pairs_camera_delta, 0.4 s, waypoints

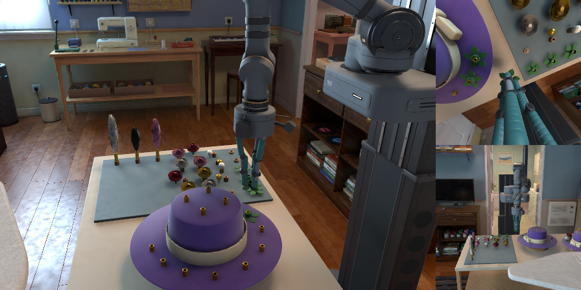R 88 91 955, -1 91 41, -49 -36 79, 18. Camera 1336, 0 -91 -41

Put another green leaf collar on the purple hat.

position x=+8 y=+35 z=-123 rotation rx=-0.2 ry=+8.6 rz=+3.3 grip=-10
